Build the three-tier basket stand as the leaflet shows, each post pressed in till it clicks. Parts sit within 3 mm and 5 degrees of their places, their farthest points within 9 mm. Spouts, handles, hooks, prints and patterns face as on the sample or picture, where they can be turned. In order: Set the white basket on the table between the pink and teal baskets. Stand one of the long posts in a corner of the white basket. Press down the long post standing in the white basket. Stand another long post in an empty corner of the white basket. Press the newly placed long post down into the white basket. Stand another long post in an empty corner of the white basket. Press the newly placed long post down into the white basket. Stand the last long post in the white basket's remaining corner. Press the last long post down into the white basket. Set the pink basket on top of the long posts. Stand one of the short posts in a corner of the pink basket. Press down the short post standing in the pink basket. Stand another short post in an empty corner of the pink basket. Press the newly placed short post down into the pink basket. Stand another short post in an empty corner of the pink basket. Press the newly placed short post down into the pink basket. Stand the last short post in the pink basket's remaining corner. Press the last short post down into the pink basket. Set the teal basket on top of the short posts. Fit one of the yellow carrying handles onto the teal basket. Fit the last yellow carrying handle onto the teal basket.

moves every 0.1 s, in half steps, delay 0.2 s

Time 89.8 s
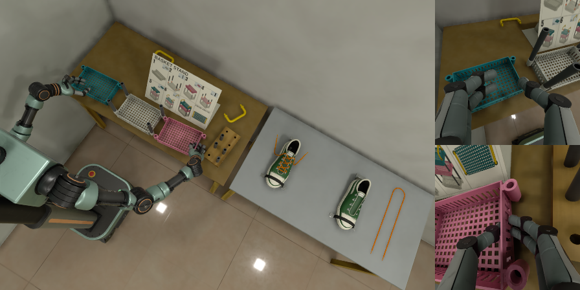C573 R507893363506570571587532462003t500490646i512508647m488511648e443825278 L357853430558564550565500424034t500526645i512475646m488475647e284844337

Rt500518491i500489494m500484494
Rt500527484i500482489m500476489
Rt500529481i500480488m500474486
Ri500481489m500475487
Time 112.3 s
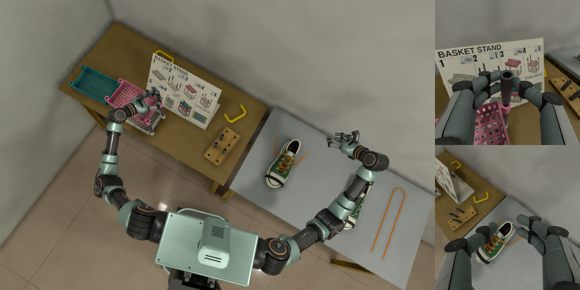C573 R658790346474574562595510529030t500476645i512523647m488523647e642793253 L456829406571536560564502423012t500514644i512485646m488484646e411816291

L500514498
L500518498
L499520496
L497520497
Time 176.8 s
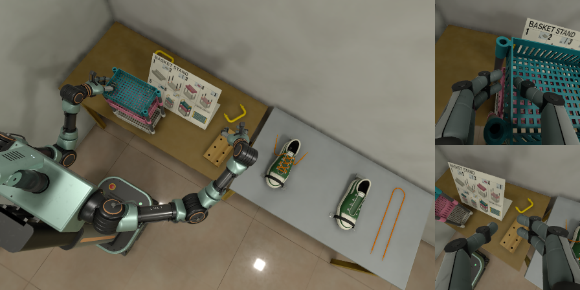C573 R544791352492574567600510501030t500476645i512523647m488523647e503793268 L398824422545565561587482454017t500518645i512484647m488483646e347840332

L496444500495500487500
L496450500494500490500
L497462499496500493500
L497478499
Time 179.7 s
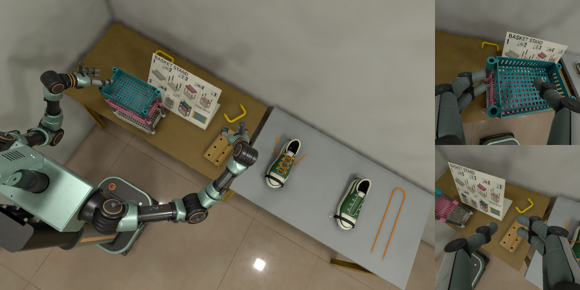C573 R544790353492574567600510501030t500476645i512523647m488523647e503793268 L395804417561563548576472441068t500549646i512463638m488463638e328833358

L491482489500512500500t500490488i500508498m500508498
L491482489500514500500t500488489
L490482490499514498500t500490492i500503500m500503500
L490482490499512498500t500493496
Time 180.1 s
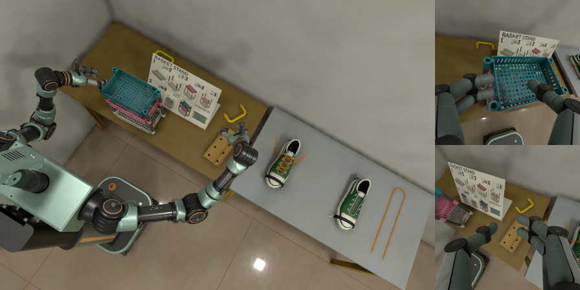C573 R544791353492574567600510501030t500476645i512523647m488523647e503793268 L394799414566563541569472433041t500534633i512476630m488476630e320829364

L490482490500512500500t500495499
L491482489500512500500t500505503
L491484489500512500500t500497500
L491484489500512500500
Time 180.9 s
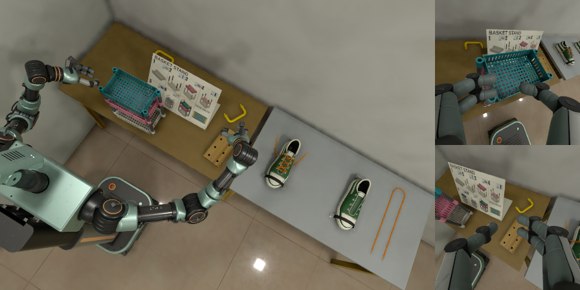C573 R544790353492574567600510501030t500476645i512523647m488523647e503793268 L391793410572563529556472422031t500525629i512477631m488477631e307820372

L494492494500506500500
L494492494500506500500
L495492496
L496494498500502500500
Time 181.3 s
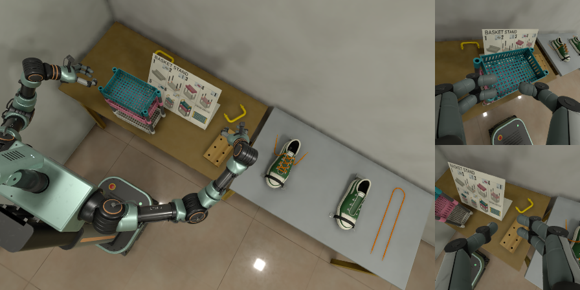C573 R544790353492574567600510501030t500476645i512523647m488523647e503793268 L390791409573563526553472420030t500525629i512477631m488477631e304817374

hold
hold
hold
B502502497
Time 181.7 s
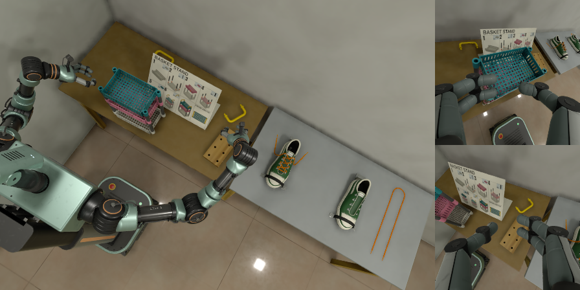C573 R544790353492574567600510501030t500476645i512523647m488523647e503793268 L390791409573563525552472419030t500525629i512477631m488477631e304817374

B506507490
B512515479
B519522468
L494502506 B526528458
B532533449
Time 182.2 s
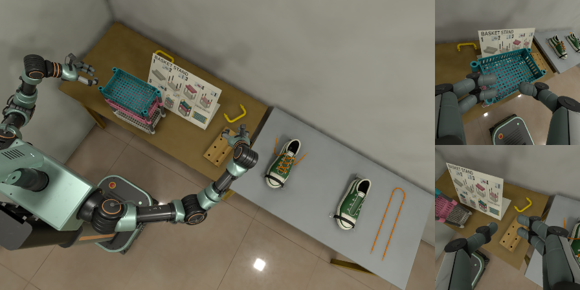C573 R546791349495574567599510497030t500476645i512523647m488523647e500793267 L395790412574563522548472417030t500525629i512477631m488477631e308817385

B537538441
B540541436
B544545430
B547547425
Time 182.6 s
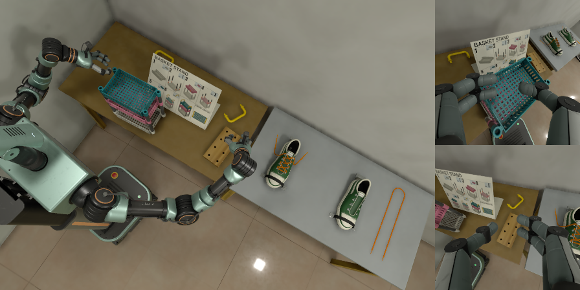C573 R550790341506574567598510481030t500476645i512523647m488523647e491793266 L411791428577563509534472410030t500524629i512477631m488477631e323817415

B547547425
B548548423
B546547426
B545545428
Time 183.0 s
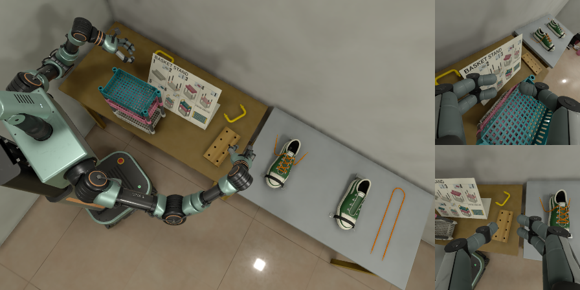C573 R554790324523574563589510456030t500476645i512523647m488523647e480793267 L442791444577563489510472405030t500524629i512477631m488477631e350817451

B542542433
B537538440
B532533448
B527529455
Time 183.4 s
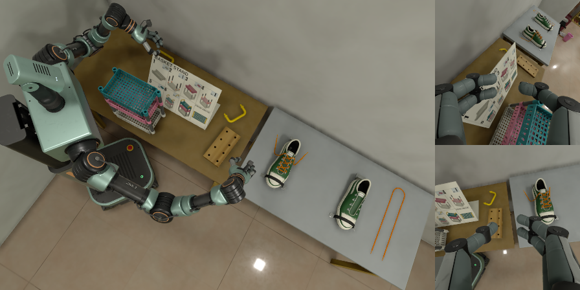C573 R555790312534574558580510441030t500476645i512523647m488523647e470793269 L467791451573563475492472404030t500524629i512477631m488477631e381817476

B520522466
B513515477
B507508488
hold
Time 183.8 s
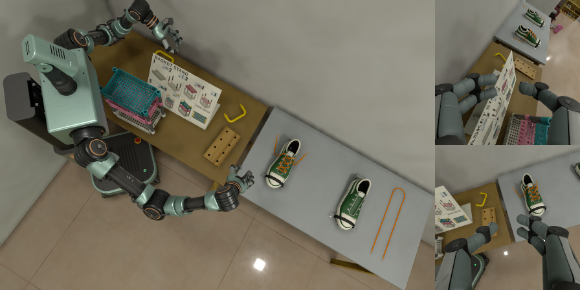C573 R554790304541574553572510431030t500476645i512523647m488523647e465793271 L484791452569563466480472406030t500524629i512477631m488477631e399817488

hold
hold
hold
hold
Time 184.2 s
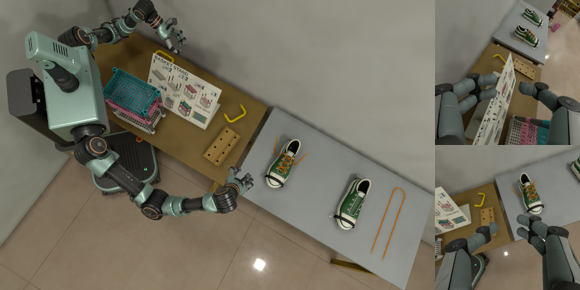C573 R554790302542574553571510430030t500476645i512523647m488523647e465793272 L485790451569563465479472406030t500524629i512477631m488477631e400817488

hold
hold
hold
hold
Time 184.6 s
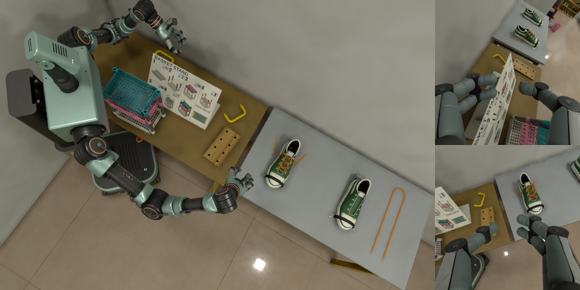C573 R554791303542574553571510430030t500476645i512523647m488523647e465793272 L486791452569563465479472406030t500524629i512477631m488477631e400817488

hold
L495512511506504500500
L491526520515510498500
L486538529524514496500
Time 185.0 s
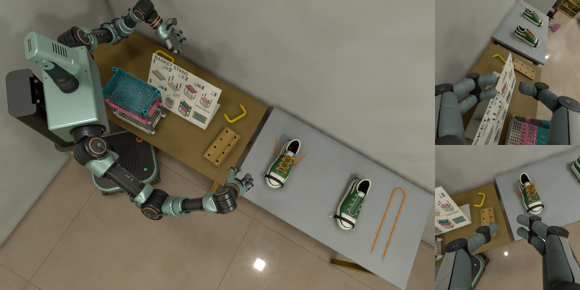C573 R554791303542574553571510430030t500476645i512523647m488523647e465793272 L485792452569564466478474406030t500524629i512477631m488477631e399817489

L483544535528516495500
L482542537530518498500
L484536537532520498500
L484532537531522500500
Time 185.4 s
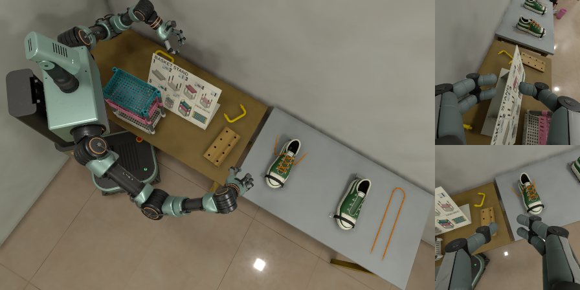C573 R554790303542574553571510430030t500476645i512523647m488523647e465793272 L483800458567568470468491406030t500524629i512477631m488477631e387813495

L484526535529522501500
L484522535529522501500
L484522535529522501500
L484522535528522503500
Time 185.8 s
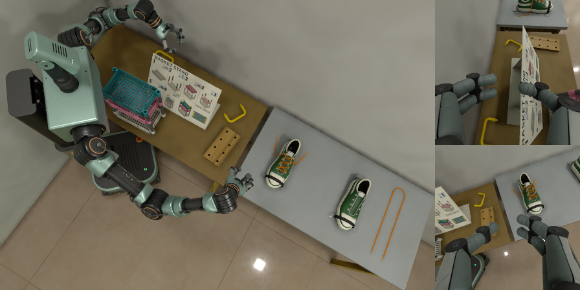C573 R554790303542574553571510430030t500476645i512523647m488523647e465793272 L480807466562574476452511413030t500524629i512477631m488477631e380808500

L485522533526524505500
L484524535528526505500
L485526533528524505500
L485530533525524507500
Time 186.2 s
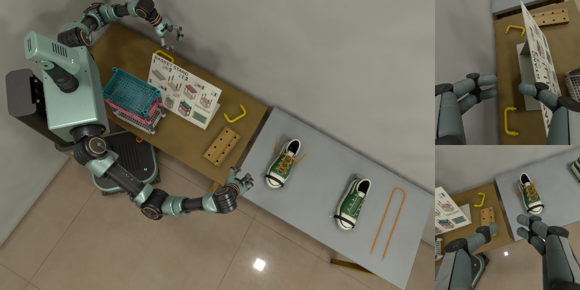C573 R554790303542574553571510430030t500476645i512523647m488523647e465793272 L477812474556580481437527427030t500524629i512477631m488477631e377804502

L485536531523526508500
L485540531523528508500
L485546531523528508500
L485554531522528510500
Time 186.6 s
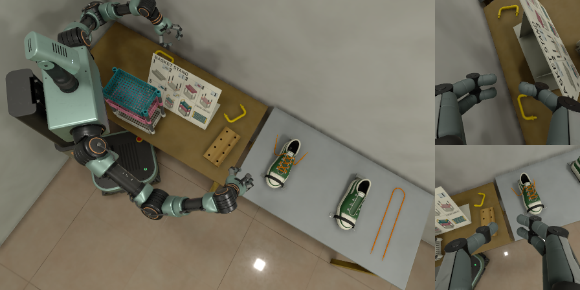C573 R554790303542574553571510430030t500476645i512523647m488523647e465793272 L474820481549586486423535447030t500524629i512477631m488477631e375805502

L486560529522528510500
L488568530520528511500
L488576530518530511500
L488586530518530511500
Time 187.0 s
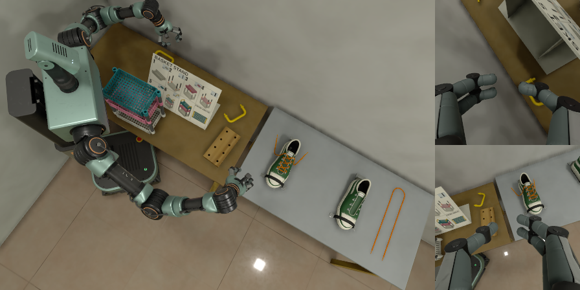C573 R554790303542574553571510430030t500476645i512523647m488523647e465793272 L472833488540591491411536471030t500524629i512477631m488477631e375812497

L486592529517530513500
L488598528515530512500
L489602524513528512500
L490600522511526511500
